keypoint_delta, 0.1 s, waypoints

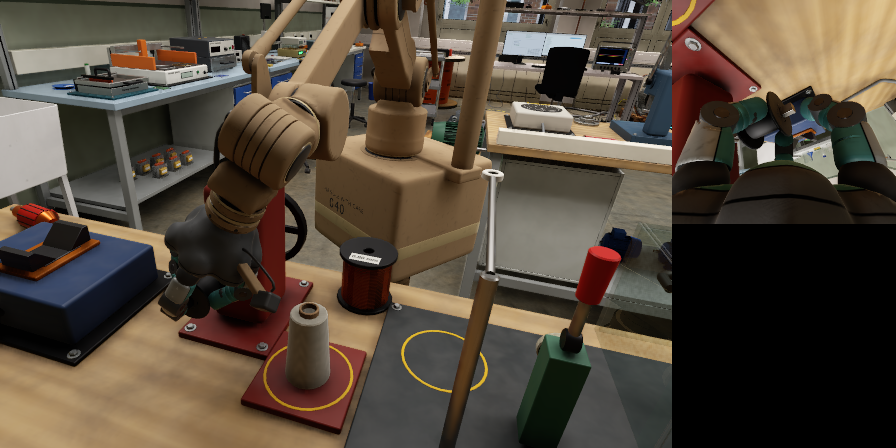R -159 310 420, -45 89 8, -87 -42 -25, 39, tips 0 -30 120, 26 15 119, -26 15 120. Camera 459, 2 45 89, 100 -5 0

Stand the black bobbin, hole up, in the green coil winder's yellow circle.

R494512495492499493501501495t500502500i499499500m502499500
